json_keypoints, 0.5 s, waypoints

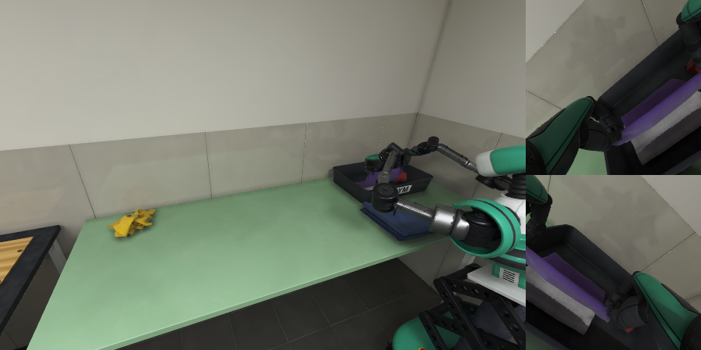R 667 -115 177, 13 1 -99, 99 4 13, 0, tips 12 39 124, 22 51 126, 3 51 125, -12 46 122, -28 49 109. L 675 88 173, 14 -1 -99, -99 9 -14, 0, tips 15 -39 125, 21 -53 126, 5 -51 125, -13 -47 122, -28 -49 109. Base. Camera -264 1133 774, 83 -33 -45, -37 -93 1
{"right": {"points": [650.8, -116.3, 295.5, 656.9, -115.7, 175.3, 676.7, -114.8, 177.9], "thumb": [12.2, 39.2, 123.7], "index": [21.7, 50.7, 125.8], "middle": [2.8, 51.3, 124.8], "ring": [-12.5, 46.5, 121.8], "little": [-27.6, 49.4, 109.2]}, "left": {"points": [658.0, 89.3, 292.3, 665.1, 89.3, 172.1, 684.8, 87.5, 174.9], "thumb": [15.5, -39.2, 124.9], "index": [21.1, -53.3, 126.2], "middle": [5.2, -50.5, 125.4], "ring": [-12.6, -46.9, 121.6], "little": [-27.8, -49.2, 109.5]}, "base": [0.0, 0.0, 0.000]}

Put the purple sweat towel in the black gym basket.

{"right": {"points": [635.5, -115.1, 276.0, 637.9, -114.6, 155.6, 657.8, -113.8, 157.6], "thumb": [19.3, 73.0, 105.8], "index": [18.4, 27.1, 114.0], "middle": [4.7, 42.0, 119.9], "ring": [-12.5, 46.7, 121.7], "little": [-27.6, 48.7, 109.2]}, "left": {"points": [639.9, 89.1, 270.7, 643.5, 89.3, 150.4, 663.3, 87.4, 152.6], "thumb": [19.9, -77.7, 104.2], "index": [18.7, -31.5, 115.9], "middle": [5.0, -39.7, 119.7], "ring": [-12.6, -46.4, 121.5]}, "base": [-0.2, 0.4, -0.001]}
